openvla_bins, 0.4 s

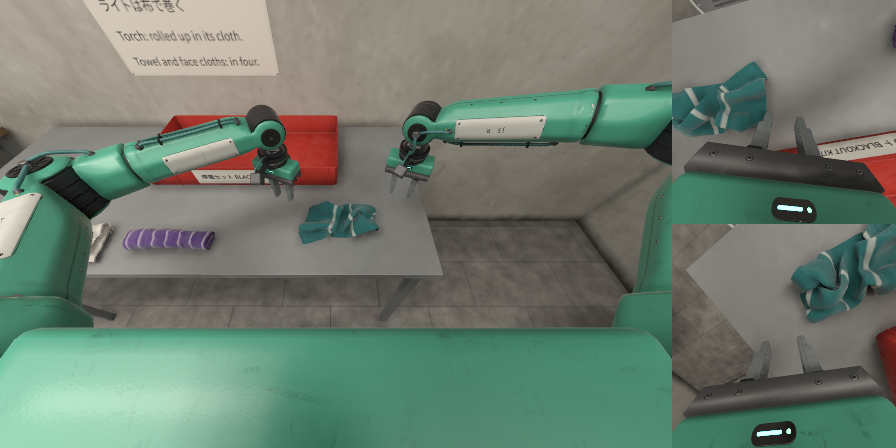R 189 -98 654, 1 57 82, -94 -29 21, 39. L -151 -87 651, 0 57 82, -92 -32 22, 33. Base. Head 0 55. Camera 627, 0 -57 -82

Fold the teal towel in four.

108 144 133 128 114 109 90 143 155 132 128 160 175 68 128 128 128 128 128
